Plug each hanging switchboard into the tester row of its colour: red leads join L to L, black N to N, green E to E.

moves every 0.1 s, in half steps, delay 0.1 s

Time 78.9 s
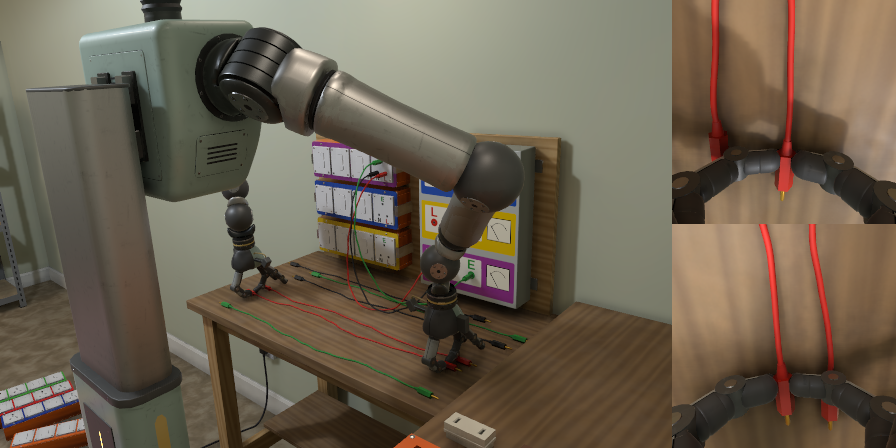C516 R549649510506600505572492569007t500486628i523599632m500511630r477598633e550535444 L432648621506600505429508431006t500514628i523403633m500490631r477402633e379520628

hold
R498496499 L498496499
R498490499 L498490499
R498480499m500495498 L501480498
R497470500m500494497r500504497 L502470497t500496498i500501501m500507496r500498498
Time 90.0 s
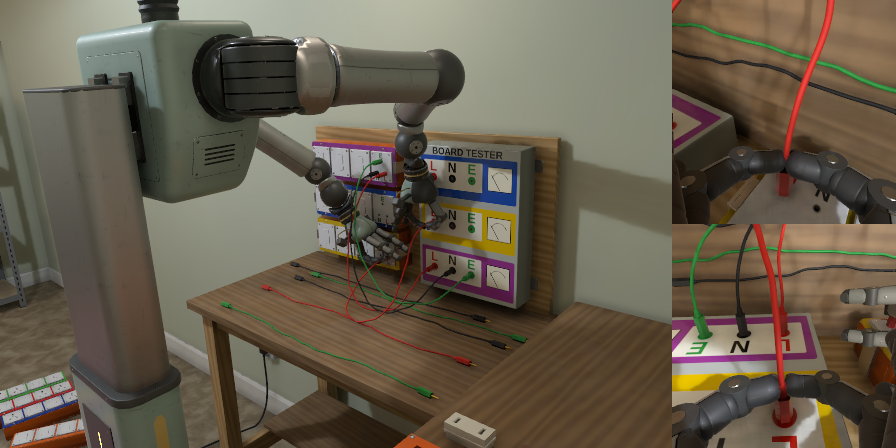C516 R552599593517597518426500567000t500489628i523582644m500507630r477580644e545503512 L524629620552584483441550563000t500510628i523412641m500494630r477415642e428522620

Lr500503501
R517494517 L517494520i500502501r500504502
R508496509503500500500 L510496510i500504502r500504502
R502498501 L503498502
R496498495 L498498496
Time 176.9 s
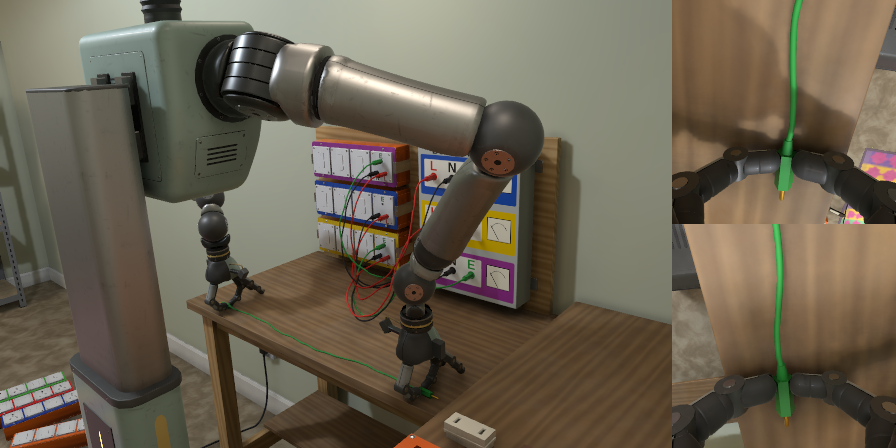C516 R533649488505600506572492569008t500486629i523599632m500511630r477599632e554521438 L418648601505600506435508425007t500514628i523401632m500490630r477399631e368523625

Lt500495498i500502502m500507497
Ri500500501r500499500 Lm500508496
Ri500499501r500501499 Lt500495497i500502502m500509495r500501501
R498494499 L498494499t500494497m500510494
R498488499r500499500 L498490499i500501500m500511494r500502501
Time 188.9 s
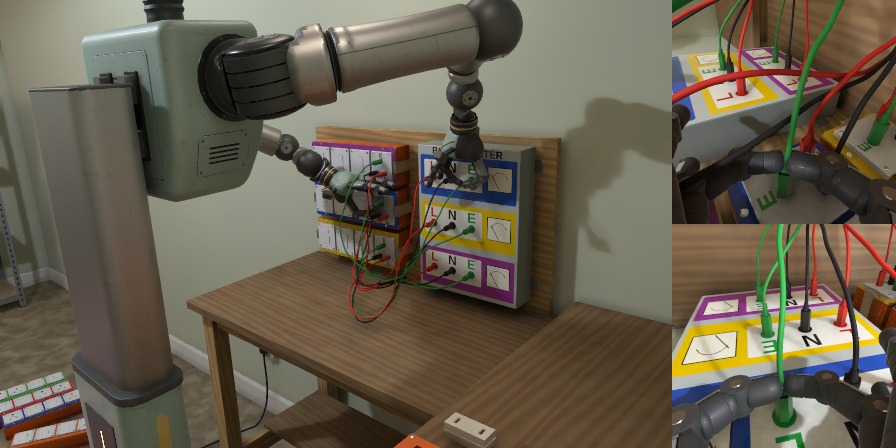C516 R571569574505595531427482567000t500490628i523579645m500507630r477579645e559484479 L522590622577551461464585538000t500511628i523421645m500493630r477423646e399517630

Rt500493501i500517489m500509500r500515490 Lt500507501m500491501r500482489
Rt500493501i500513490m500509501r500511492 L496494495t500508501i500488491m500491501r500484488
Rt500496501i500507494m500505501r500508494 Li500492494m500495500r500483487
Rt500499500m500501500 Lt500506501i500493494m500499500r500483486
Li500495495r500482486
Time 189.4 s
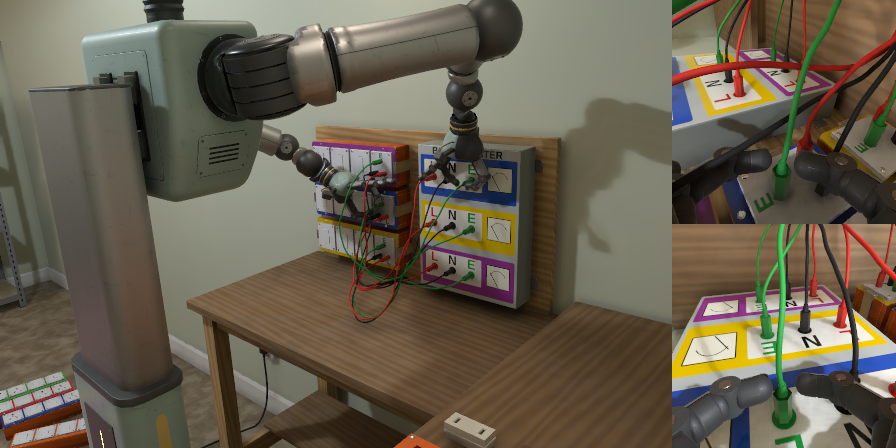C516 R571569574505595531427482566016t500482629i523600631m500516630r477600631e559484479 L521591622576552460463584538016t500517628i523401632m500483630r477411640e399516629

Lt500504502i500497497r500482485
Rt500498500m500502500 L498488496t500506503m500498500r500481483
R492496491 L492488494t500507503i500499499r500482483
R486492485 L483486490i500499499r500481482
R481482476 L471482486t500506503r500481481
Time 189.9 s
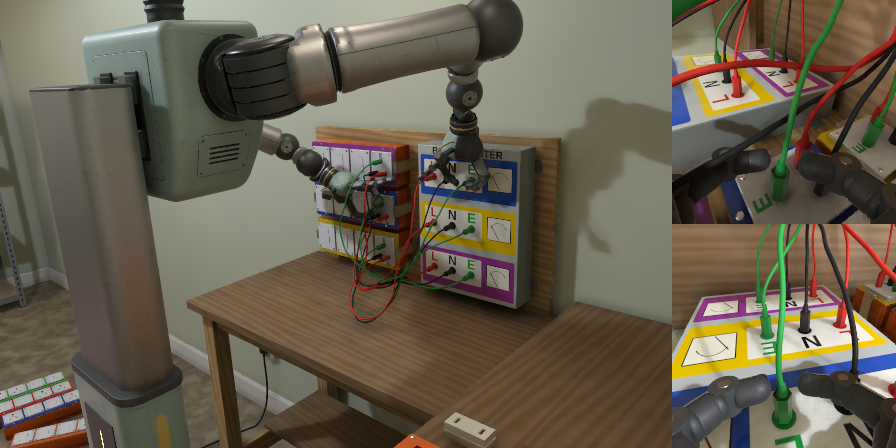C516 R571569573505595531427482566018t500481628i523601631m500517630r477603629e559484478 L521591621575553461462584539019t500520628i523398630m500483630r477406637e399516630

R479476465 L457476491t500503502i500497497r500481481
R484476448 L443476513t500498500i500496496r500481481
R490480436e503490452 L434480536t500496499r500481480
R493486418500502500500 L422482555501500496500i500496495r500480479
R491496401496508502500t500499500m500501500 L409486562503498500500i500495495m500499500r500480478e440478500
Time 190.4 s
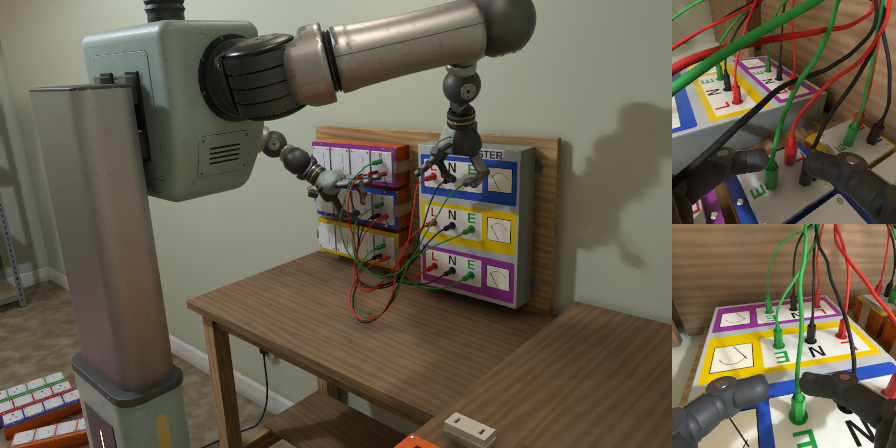C516 R568564562506595531427482567020t500480629i523601631m500518630r477603629e560482467 L510589622575553460462583540024t500523630i523398630m500482630r477403634e389513631

R486504398493518502500 L400486565506496502500i500497496r500477474e434472499
R477512403492526504500t500498500m500502500 L389484567506496502500t500502499i500497496m500496500r500476473e431472496
R468520412491528506500t500494501m500505500 L377486566504496498500t500505499i500497496m500493500r500476471
R467532416489528504500t500497501m500502500 L402486539504498501500t500502500i500498497m500497500r500487482
R487552411491530506500t500495500m500504500 L429490522508498509500t500504500i500499498m500496500r500491487
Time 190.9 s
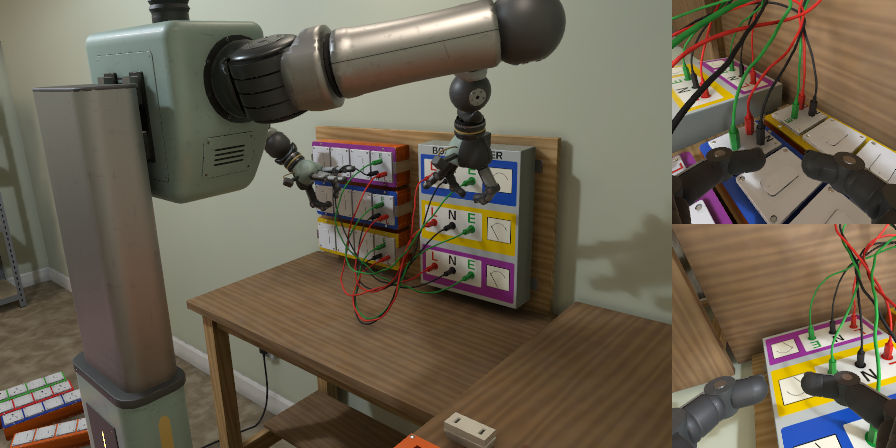C516 R565567535507596526441483579024t500479628i523601631m500520631r477603629e559485445 L489586634566567467452572549026t500522629i523398630m500478631r477389620e376503631

R500566413492528507500t500499500m500501500 L451488509509500512500t500502500i500499499m500499500r500493490
R496578418492528507500t500496500m500504500 L450484503510502513500t500505500m500496500r500494492
R488578432494526505500t500493501m500507500e493522472 L447484498512502514500t500508500m500493500r500498497
R478582446494524505500t500490502m500510502 L444486498512500514500t500509501m500492501r500505506
R475580459493522502500m500508501 L448486496510500513500i500496496r500508508
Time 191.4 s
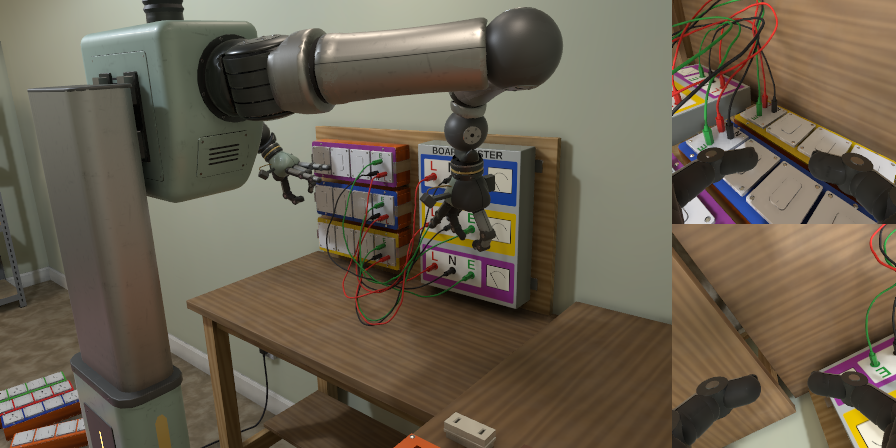C516 R562586513507598516465487593034t500473629i523601631m500525631r477603629e556493431 L473583638557578475443560557037t500528629i523400632m500473631r477388619e366496629

R480572470494518501500 L458490496509500512500t500504501r500508508
R487560481496512502500 L471490496506500509500t500502501r500506506
R494542488499508502500t500499500 L483492493505502506500
R496530492499506502500 L490494493504502505500
R496512495
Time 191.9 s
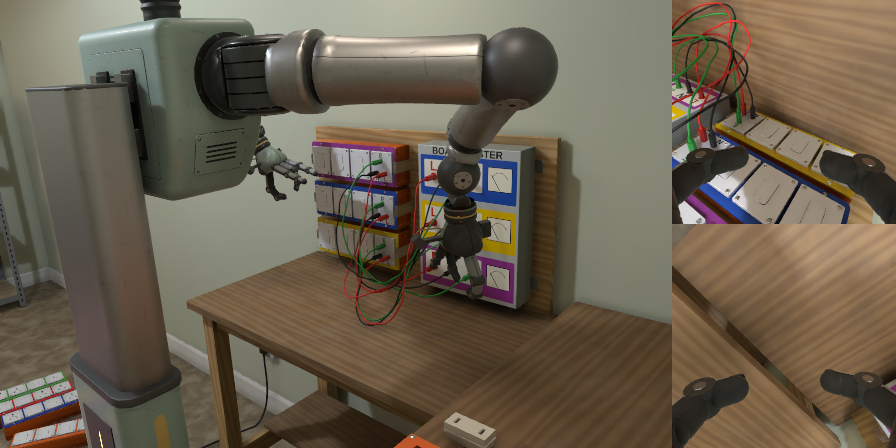C516 R557603506507599510479491597050t500466630i523601631m500533632r477603629e556500432 L463581637550584481438550561049t500534630i523400632m500467632r477396628e360494627

L497496498
hold
hold
hold
hold
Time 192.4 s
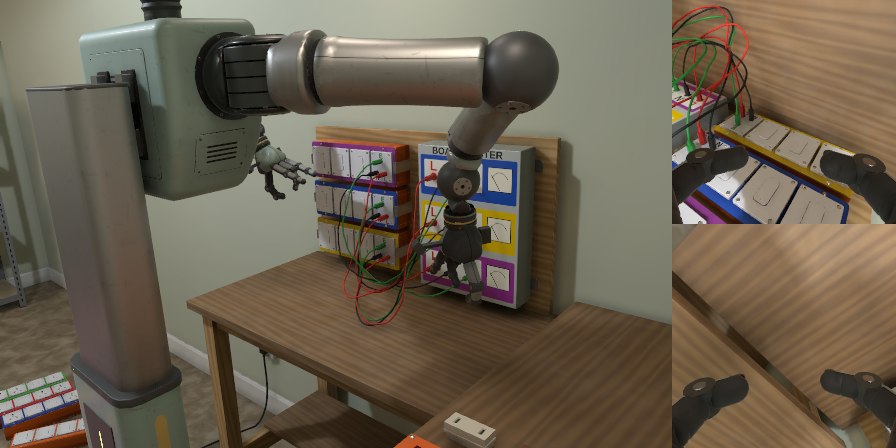C516 R557606505507599510481492598050t500466630i523601631m500533632r477603629e556500432 L463580636548585481438549562050t500535630i523400632m500467632r477398629e360493627

R498500499
R499500502
hold
R498498499
hold
hold
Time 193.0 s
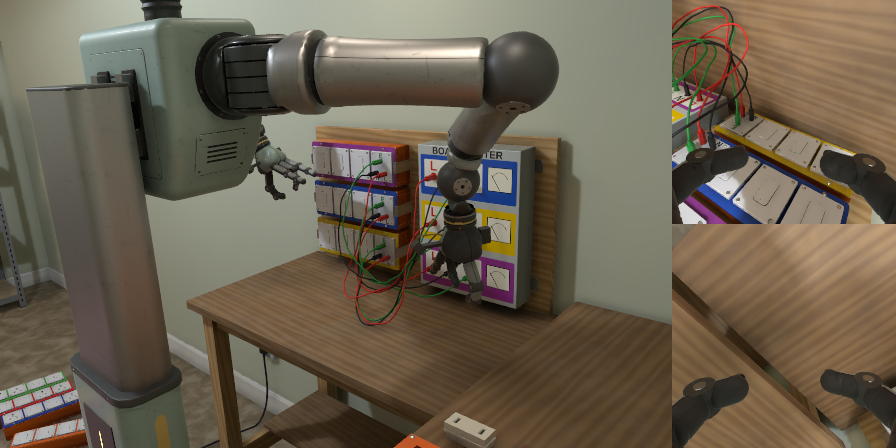C516 R557606505507599510481492598050t500466630i523601631m500533632r477603629e556500433 L463580636548585481438549562050t500535630i523400632m500467632r477398629e360493627

hold
hold
hold
hold
hold
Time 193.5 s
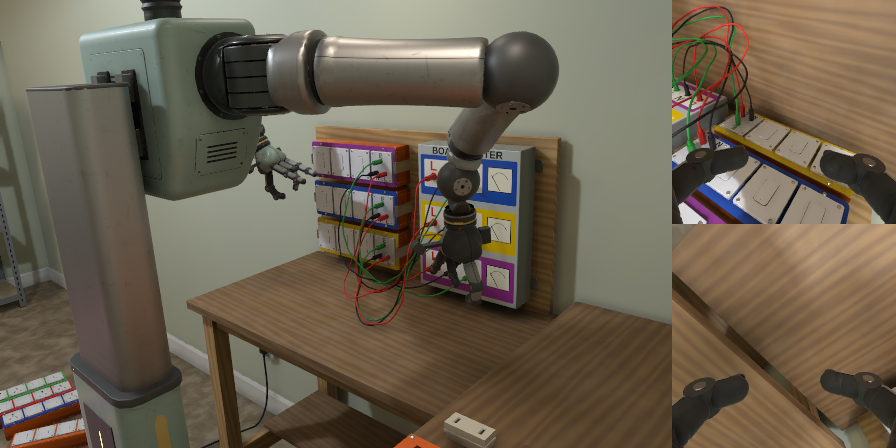C516 R557606505507599510481492598050t500466630i523601631m500533632r477603629e556500433 L463580636548585481438549562050t500535630i523400632m500467632r477398629e360493627

done
